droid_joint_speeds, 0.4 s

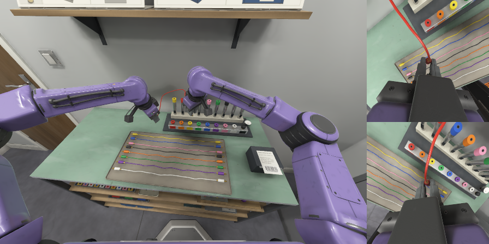R joints 98 24 97 87 -64 -108 58, 583 -43 227, 32 6 -94, 60 -78 16, 13. L joints 127 38 58 100 -52 -74 27, 563 138 200, 29 -13 -95, -72 -68 -13, 13. Torso joints 732. Base. Head 0 46. Camera 131 0 620, 70 0 -72, 0 -100 0

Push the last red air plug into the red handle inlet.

[-0.13, -0.25, 0.15, -0.58, -0.61, 0.70, -0.21, 1.00, -0.30, -0.14, 0.10, -0.33, -0.37, 0.70, 0.04, 1.00, -0.002, 0.000, 0.000, 0.000, 0.00, 0.00]
